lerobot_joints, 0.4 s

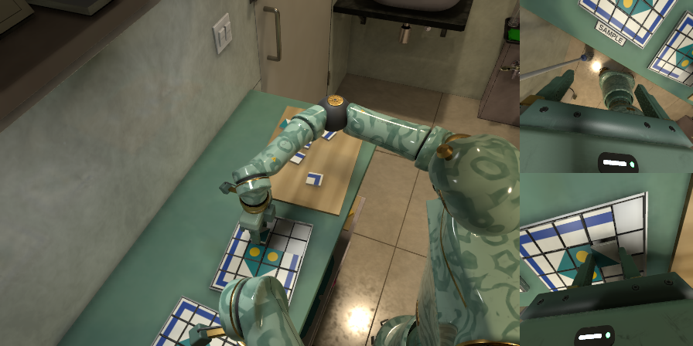R joints 110 26 -93 88 -120 109 35, 566 -116 894, -1 0 -100, -15 -99 0, 43. L joints 152 48 -111 102 164 -121 93, 477 250 1087, 1 0 -100, 1 -100 0, 110. Torso joints 200. Base. Camera 390 454 1801, 17 -64 -75, -98 -18 -8
{"right_j1.pos": 110.1, "right_j2.pos": 26.4, "right_j3.pos": -92.9, "right_j4.pos": 87.9, "right_j5.pos": -120.4, "right_j6.pos": 109.3, "right_j7.pos": 34.7, "right_grip.pos": 39, "left_j1.pos": 151.6, "left_j2.pos": 47.8, "left_j3.pos": -110.9, "left_j4.pos": 102.2, "left_j5.pos": 163.8, "left_j6.pos": -121.5, "left_j7.pos": 93.4, "left_grip.pos": 100, "t1.pos": 200.3, "forward.pos": 0.0, "left.pos": 0.0, "turn_left.pos": 0.0}

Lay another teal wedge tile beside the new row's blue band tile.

{"right_j1.pos": 109.8, "right_j2.pos": 26.5, "right_j3.pos": -92.9, "right_j4.pos": 88.1, "right_j5.pos": -120.5, "right_j6.pos": 109.0, "right_j7.pos": 35.0, "right_grip.pos": 35, "left_j1.pos": 151.5, "left_j2.pos": 47.8, "left_j3.pos": -110.9, "left_j4.pos": 102.2, "left_j5.pos": 163.8, "left_j6.pos": -121.5, "left_j7.pos": 93.4, "left_grip.pos": 100, "t1.pos": 200.3, "forward.pos": 0.1, "left.pos": 0.1, "turn_left.pos": 0.0}
